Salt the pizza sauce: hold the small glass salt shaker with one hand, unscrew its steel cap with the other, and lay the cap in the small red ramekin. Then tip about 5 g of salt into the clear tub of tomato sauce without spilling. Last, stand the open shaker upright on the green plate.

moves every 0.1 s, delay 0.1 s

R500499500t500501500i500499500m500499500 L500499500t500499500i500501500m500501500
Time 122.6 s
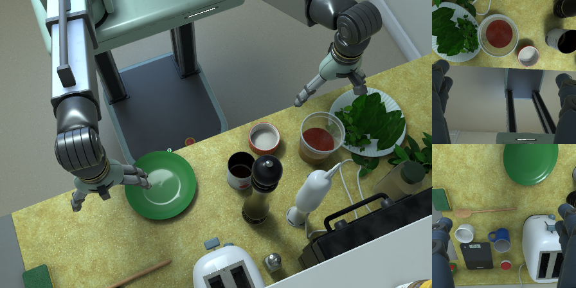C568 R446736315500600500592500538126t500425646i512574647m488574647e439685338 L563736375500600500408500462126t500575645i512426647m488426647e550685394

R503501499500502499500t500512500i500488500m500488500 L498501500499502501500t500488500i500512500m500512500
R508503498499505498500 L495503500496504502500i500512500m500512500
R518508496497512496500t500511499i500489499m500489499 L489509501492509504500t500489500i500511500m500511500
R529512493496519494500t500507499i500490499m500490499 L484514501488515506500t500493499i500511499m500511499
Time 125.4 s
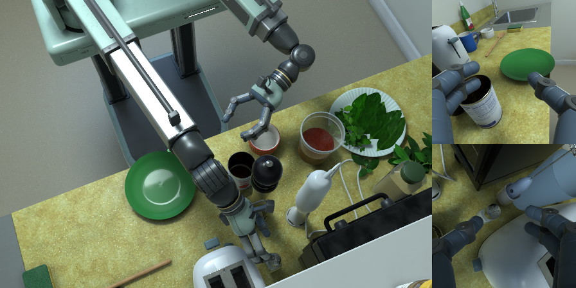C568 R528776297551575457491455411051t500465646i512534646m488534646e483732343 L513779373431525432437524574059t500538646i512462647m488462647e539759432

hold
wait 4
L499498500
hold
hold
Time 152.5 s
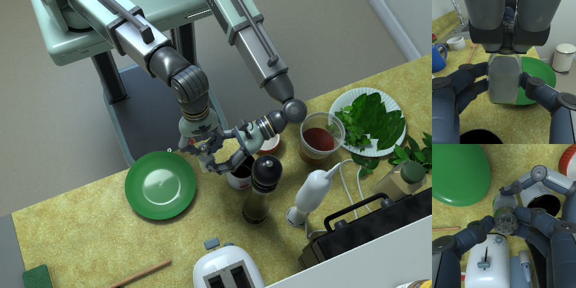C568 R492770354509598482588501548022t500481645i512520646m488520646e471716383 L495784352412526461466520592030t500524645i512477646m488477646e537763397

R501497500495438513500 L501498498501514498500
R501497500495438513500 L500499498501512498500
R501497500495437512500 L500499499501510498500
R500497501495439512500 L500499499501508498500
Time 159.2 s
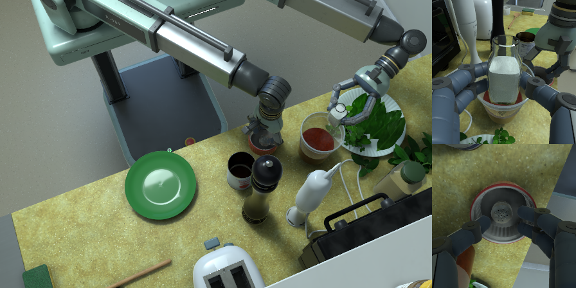C568 R533804379500600500439500579032t500475645i512524646m488524646e512742392 L579773379430540440435502576030t500524645i512477646m488477646e599747428

R470452491499505500500 L506492506521499475500
R459456488500507500500 L506497506521500474500
R452462485500508500500 L504503505522500474500
R448468484500509500500 L503507503522500475500
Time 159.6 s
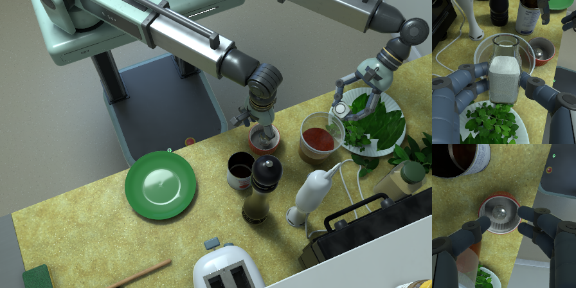C568 R522786375500600499444501583033t500475645i512524646m488525646e500726389 L582772382451576457436501576030t500524645i512477646m488477646e590727421

R446473482500510500500 L502507502521500476500
R445476481500511500500 L501505501519500477500
R444479479500512500500 L501503501517500479500
R443482478500512500500 L499501500516500481500
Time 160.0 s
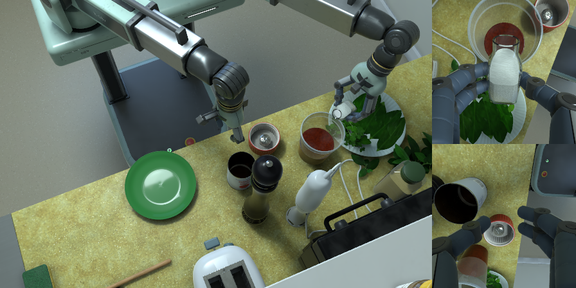C568 R505777369501600499454501589033t500475645i512524646m488525646e486720386 L583776383473594477436501577030t500524645i512477646m488477646e580722413

R443484477500512500500 L499500500515500483500
R443485477500513501500 L498499499512500485500
R443486476500513501500 L498498499510500488500
R443487476500513501500 L498498499508500491500
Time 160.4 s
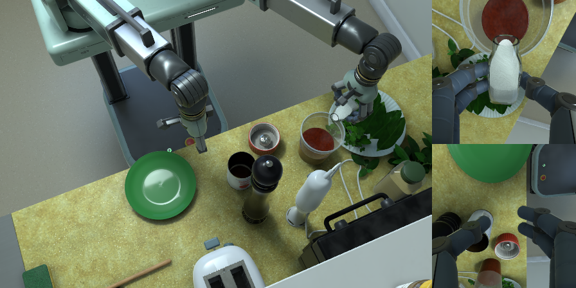C568 R484771361501600499469501595033t500475645i512524646m488525646e469716380 L584776384495600495436501577030t500524645i512477646m488477646e570720405

R443488476500513500500 L499498499506500493500
R443489475500514500500
R443490475500514500500
R444490475500514501500
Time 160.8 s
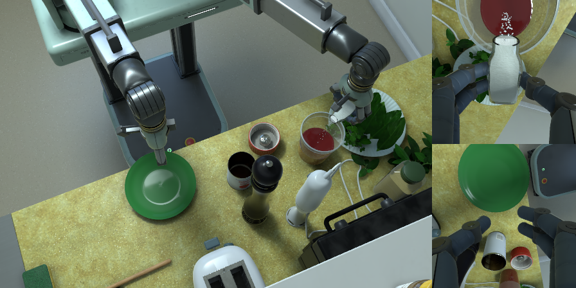C568 R464766352501600500485501599033t500475645i512524646m488525646e452712373 L584776384505600503436501577030t500524645i512477646m488477646e565720400

R444490475500514501500
R443491474500514501500
R443491474500514500500
R446492476500513500500
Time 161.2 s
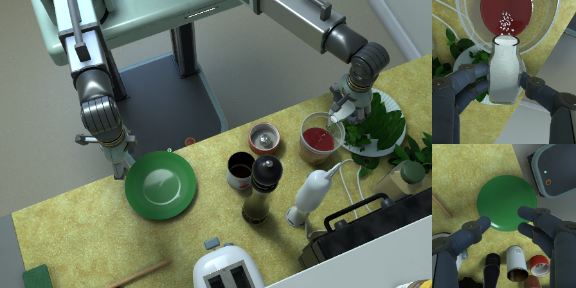C568 R440763341501600500505500600033t500475645i512524646m488525646e431709363 L584776384505600503436501577030t500524645i512477646m488477646e565720400

R451492478500512501500
R459493482500510501500
R467494485499508501500
R477496490499506500500
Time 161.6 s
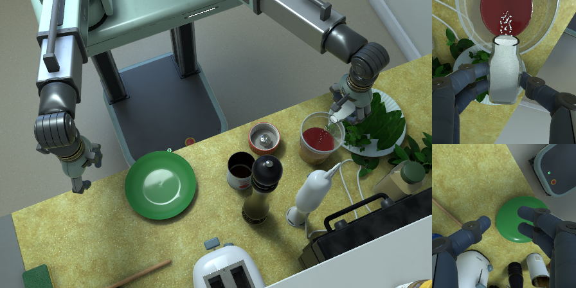C568 R425760334501600500519500598033t500475645i512524646m488525646e421707357 L584776384505600503436501577030t500524645i512477646m488477646e565720400

R486497494
R493498497500502500500
hold
hold
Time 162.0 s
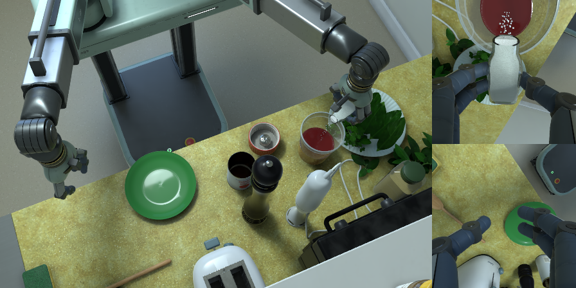C568 R418759331501600499524500597033t500475645i512524646m488525646e415706355 L584776384505600503436501577030t500524645i512477646m488477646e565720400

hold
hold
hold
hold
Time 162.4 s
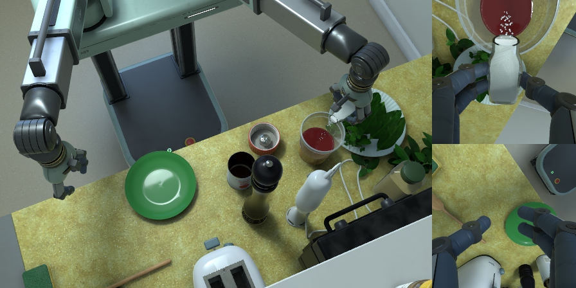C568 R418759331501600500524500597033t500475645i512524646m488525646e415706355 L584776384505600503436501577030t500524645i512477646m488477646e565720400

hold
L500498501499500502500
L500499501497500504500
L501499501494500507500
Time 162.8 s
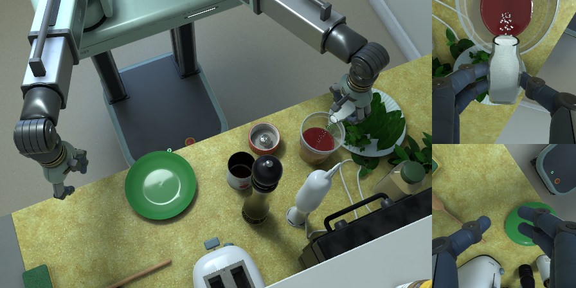C568 R418759331500600500524500597033t500475645i512524646m488525646e415706355 L584776384504600503436500577030t500524645i512477646m488477646e565720400

L501500501492500509500
L501499502490500512500
L501499501488500515500
L501497501485500517500
